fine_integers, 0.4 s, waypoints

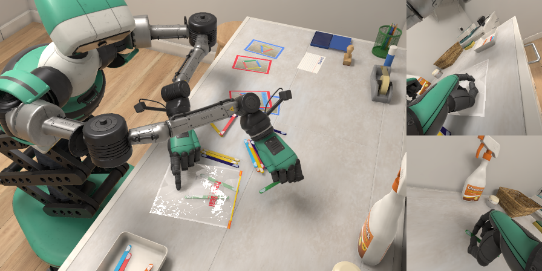R 805 -57 54, 26 14 -95, 78 -62 12, 0, tips 18 35 107, 19 55 109, 7 44 66, -10 42 59, -21 41 54. L 521 -104 -6, 13 -20 -97, -55 80 -24, 0, tips 32 -78 94, 29 -110 121, 6 -40 64, -10 -38 58, -22 -38 55. Camera 856 -777 821, -27 68 -68, 92 38 2
80534,-5698,5388,-27801,-13678,-4706,0,1769,3540,10659,1895,5483,10872,651,4374,6617,-983,4191,5917,-2129,4067,5375,52067,-10387,-649,-9132,29189,-3595,0,3235,-7768,9414,2897,-11008,12116,557,-4019,6365,-983,-3765,5834,-2219,-3759,5499

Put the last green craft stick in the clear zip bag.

80532,-9508,5243,-29992,-6399,-5486,4,1760,3895,10519,1965,5068,10641,641,4374,6695,-1003,4126,5977,-2088,4067,5373,52081,-10374,-731,-9135,29203,-3502,0,3234,-7763,9410,2888,-10788,12179,539,-4052,6449,-988,-3817,5819,-2185,-3770,5552
